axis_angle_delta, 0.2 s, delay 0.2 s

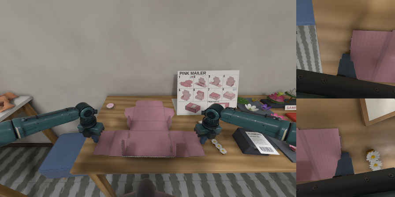R 456 -301 13, -5 -1 -100, 12 -99 0, 0. L 474 278 13, -6 1 -100, -18 -98 0, 0. Base. Camera 116 -1 559, 80 -1 -60, -2 -100 0

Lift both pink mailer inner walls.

right position: -0.1 0.5 1.0; rotation: 0.03 -1.00 0.09 7.2
left position: -0.2 -0.4 0.9; rotation: -0.06 -1.00 -0.02 6.7; gripper: 0.0
